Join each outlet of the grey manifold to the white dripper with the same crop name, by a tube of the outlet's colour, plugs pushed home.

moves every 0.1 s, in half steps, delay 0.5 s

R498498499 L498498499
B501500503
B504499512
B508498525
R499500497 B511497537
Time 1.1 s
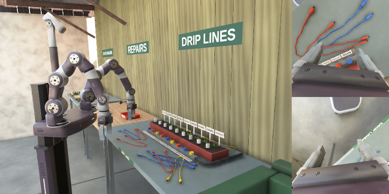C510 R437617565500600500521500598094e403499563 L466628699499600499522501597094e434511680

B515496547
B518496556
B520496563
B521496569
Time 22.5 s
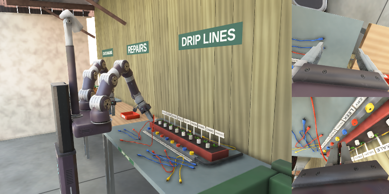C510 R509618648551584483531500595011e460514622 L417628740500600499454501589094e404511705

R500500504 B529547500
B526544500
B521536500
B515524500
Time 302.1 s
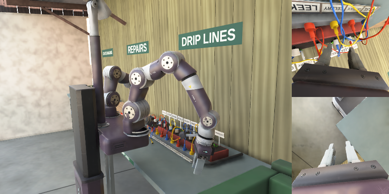C510 R551620462480597511504490599032e529507475 L515633670545545577439453563047e476539614

L492498486530518512500
L494500487531518513500
L494500487531518513500
L491502488531516513500
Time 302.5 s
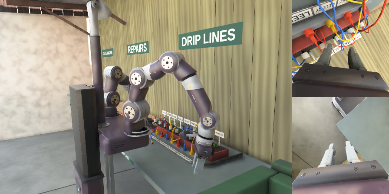C510 R551620462480597511504490599032e529507475 L513632667554532578454434559047e474545614

L492502486531516513500
L492504486531516515500
L493504489531516515500
L493504489531514515500
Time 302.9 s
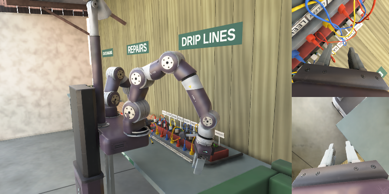C510 R551620462480597511504490599032e529507475 L512632664562520576469417547047e473551617

L494506487531514515500
L495506488530514517500
L495506488530514517500
L494506487530516517500
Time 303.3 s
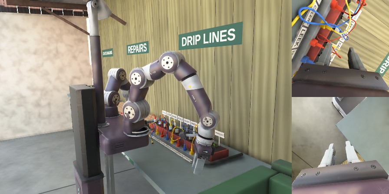C510 R551620462480597511504490599032e529507475 L511633661570510571485405528047e471557621

L494508487530516517500
L495508488531514518500
L497508489530514520500
L496508491529516519500
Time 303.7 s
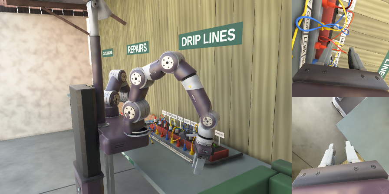C510 R551620462480597511504490599032e529507475 L510634658577503564499400506047e467563624

L496508491529516519500
L495510488529516519500
L497510489527516518500
L497510489527518518500
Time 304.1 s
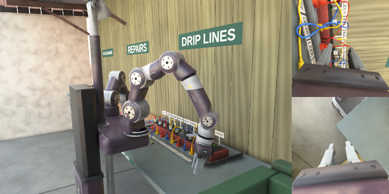C510 R551620462480597511504490599032e529507475 L509636656583500555512402482047e462567626

L496508491527520518500
L498510492527520518500
L498510492527520518500
L499510490525522517500
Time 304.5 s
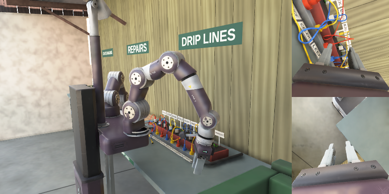C510 R551620462480597511504490599032e529507475 L509638653590502545522411459047e457568628

L499510490525524517500
L498510492523524516500
L500508493522526515500
L500508493522526515500
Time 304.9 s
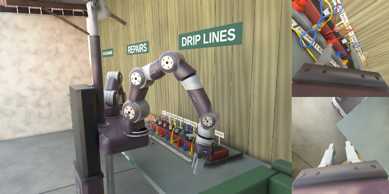C510 R551620462480597511504490599032e529507475 L508640651595506531525426438047e452568629

L500508493523528513500
L500508493521530512500
L500510493521530512500
L500508493520530509500
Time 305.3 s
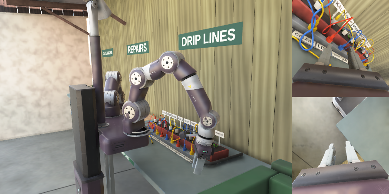C510 R551620462480597511504490599032e529507475 L508643649598513516520442421047e449567630

L500508493518530508500
L500508493517532510500
L500506493518532508500
L499506495518532508500
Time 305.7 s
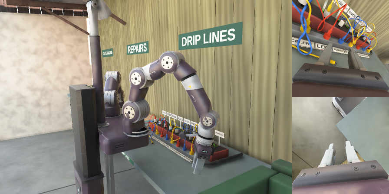C510 R551620462480597511504490599032e529507475 L508645647598522497506458410047e449566632

L499508495517532507500
L497506494518534505500
L497506494516534504500
L499506495516534504500
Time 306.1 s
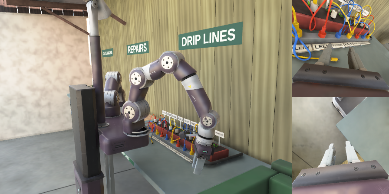C510 R551620462480597511504490599032e529507475 L508647646593530477486471405047e450565635

L499506495516534504500
L499506495514534503500
L499506495514534503500
L498506496514536503500
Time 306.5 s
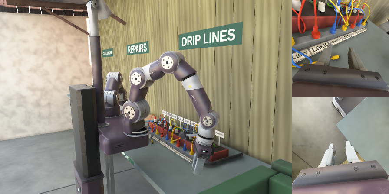C510 R551620462480597511504490599032e529507475 L508649645583538460463483409047e453565637

L497504498512536502500
L496504495511536501500
L496506495512536502500
L498504496511536501500
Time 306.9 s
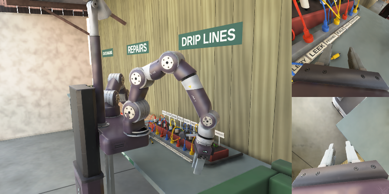C510 R551620462480597511504490599032e529507475 L508650644569546444441491420047e457566640

L498504496511536501500
L497504498511536501500
L497504498510534499500
L497504498507530500500
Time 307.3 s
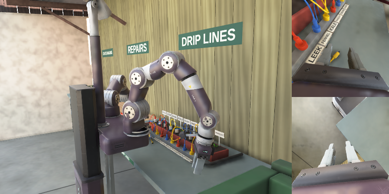C510 R551620462480597511504490599032e529507475 L507652643551553432421497439047e462567641

L497502498504522500500
L497500498503512499500
hold
hold
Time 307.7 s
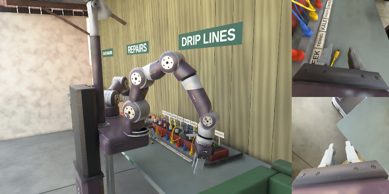C510 R551620462480597511504490599032e529507475 L507653643530559425407500463047e469569642

L503506502497506501478
L508514507496514500500
L509520508494514499500
L506524506496512500500
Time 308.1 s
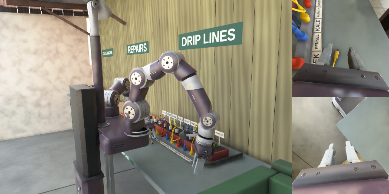C510 R551620462480597511504490599032e529507475 L507654642520562424403502477047e472571642

L502522504498508499500e511530509
Re501498498 L500518500e507514508
hold
L498502499
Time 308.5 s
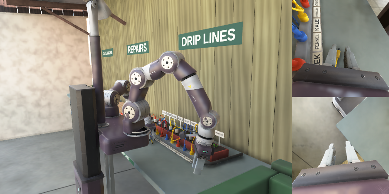C510 R551620462480597511504490599032e529507475 L508656643514560421401501483025e474575643

hold
L498502499500500500475
hold
hold
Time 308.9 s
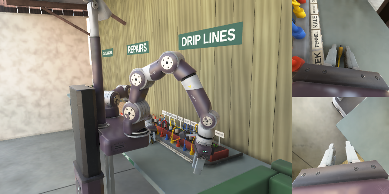C510 R551620462480597511504490599032e528507476 L509660644511558419401501488025e477583645

hold
hold
hold
L503492499499490506500
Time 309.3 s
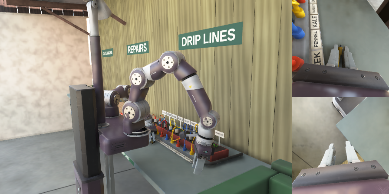C510 R551620462480597511504490599032e529507475 L508661644511558419401501488011e477583645

L503480499498480512500
L501468498496474516500
L500462500492470518500
L500462500491468520500
L500462500491470520500
L503464499489470519500
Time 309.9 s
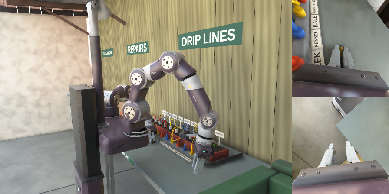C510 R551620462480597511504490599032e529507475 L509660644512558419401499485011e476582645

L503464499488470521500
L502464501488470521500
L502466501489470519500
L503466499487472518500
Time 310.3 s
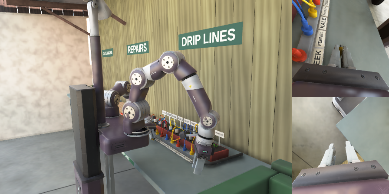C510 R551620462480597511504490599032e529507475 L509653644521557420408484464011e474573646

L504466500486472520500
L504468500486470520500
L503468502486470520500
L503468502485472519500
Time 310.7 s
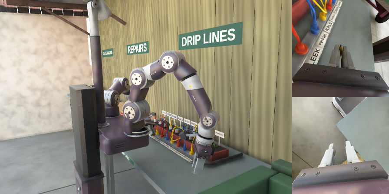C510 R551620462480597511504490599032e529507475 L510645644531554422423467446011e472564646

L504470500485472519500
L504470500485472519500
L504470500483472518500
L504472500483472518500
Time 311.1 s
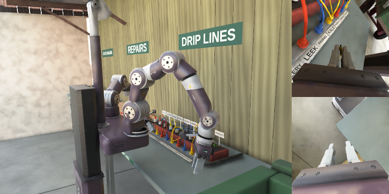C510 R551620462480597511504490599032e529507475 L511638645540552425443450435011e469557645

L506472501483472518500
L506472501481474517500
L506474501481474517500
L506474501481472517500
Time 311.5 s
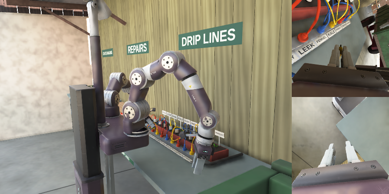C510 R551620462480597511504490599032e529507475 L513632645549551429467436431011e467550644

L506476501481472517500
L508476502479474516500
L508476502479474516500
L509478501479474516500
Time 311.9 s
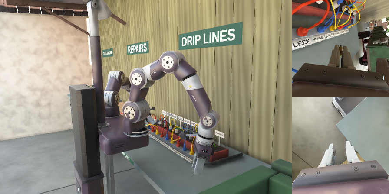C510 R551620462480597511504490599032e529507475 L515626645556549433491423436011e466544643

L511478501479474516500
L512478502479474516500
L511480501479474516500
L511482501478474515500
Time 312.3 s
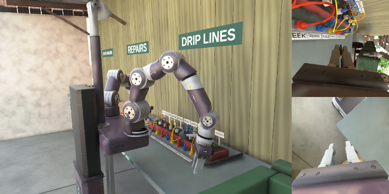C510 R551620462480597511504490599032e529507475 L517620646564547439515415449011e464539642

L512482502478474515500
L515484502478476515500
L515484502478476515500
L515486502476474514500
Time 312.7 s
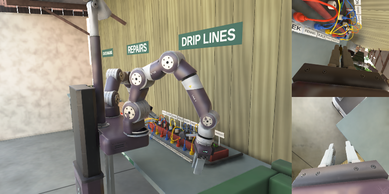C510 R551620462480597511504490599032e529507475 L519616647570547445534412469011e464534640

L515486502476474514500
L517486503478476515500
L517490503476476514500
L519492504476474514500
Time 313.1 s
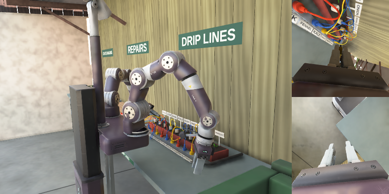C510 R551620462480597511504490599032e529507475 L523612647574546451549413492011e464530638

L519492504479476513500
L511494501486486508500
hold
hold
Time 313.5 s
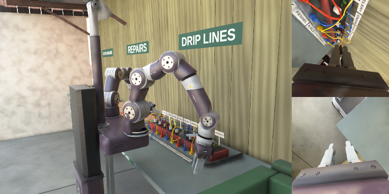C510 R551620462480597511504490599032e529507475 L527610648577547458558421518011e465526635

hold
hold
hold
hold
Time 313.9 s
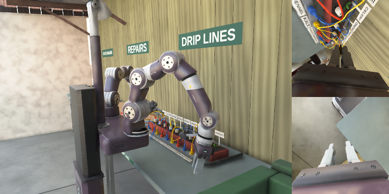C510 R551620462480597511504490599032e529507475 L530608649579548463560431539011e467524634

hold
hold
L509498501490490506500
L519496504479478513500
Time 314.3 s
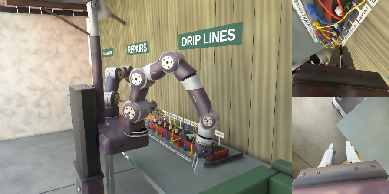C510 R551620462480597511504490599032e529507475 L530608649580548463560431540011e467524634

L523498504477474517500
L525500505478474515500
L525502505478474515500
L525504505478474515500
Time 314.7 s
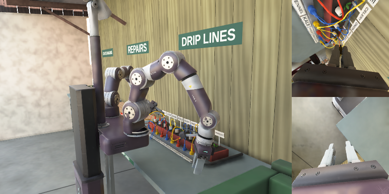C510 R551620462480597511504490599032e529507475 L530608649580548463560431540011e467524634

L527506506478474515500
L527510506478474515500
L528512507479474516500
L529516505479472516500
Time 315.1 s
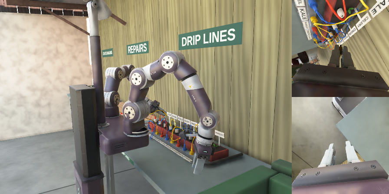C510 R551620462480597511504490599032e529507475 L536609650580551469558446561011e470523633

L528520507481472517500
L526526508483472518500
L524530507484470516500
L524538507486470517500
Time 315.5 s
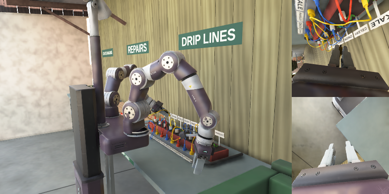C510 R551620462480597511504490599032e529507475 L542611651579556475549465580011e474522631

L522544506489470519500
L518548505491470520500
L510544503493476517500
L503536502498482512500
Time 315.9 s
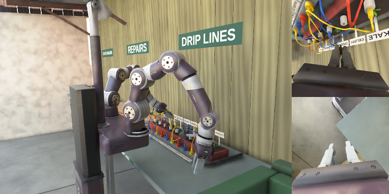C510 R551620462480597511504490599032e529507475 L549616653575563483535484592011e479523630

L502518501499490506500
L498504499
hold
hold
